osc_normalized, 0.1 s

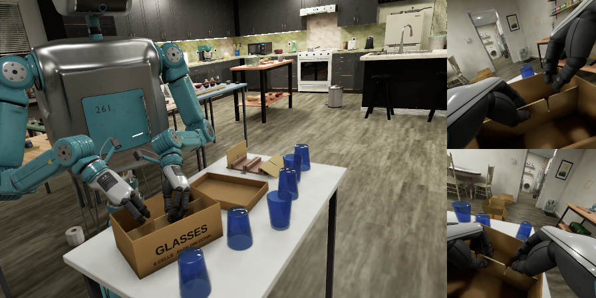R 466 -88 118, 1 44 -90, 100 -4 0, 6, tips 15 36 125, 21 58 125, 4 57 125. L 459 -12 73, 15 -42 -89, -98 -14 -11, 0, tips 15 -40 124, 21 -52 126, 4 -53 126. Base. Camera 1121 -294 498, -77 55 -33, 60 79 -8

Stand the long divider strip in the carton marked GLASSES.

[0.000, 0.000, 0.000, 0.000, 0.000, 0.000, 0.87, 0.000, 0.000, 0.000, 0.000, 0.000, 0.000, 0.000, 0.000, 0.000, 0.001, 0.003, -0.009, 0.006, -0.015, -0.009, 1.00, 0.000, 0.000, 0.000, 0.000, 0.000, 0.000, 0.000, 0.000, 0.000, 0.000, 0.000, 0.000]
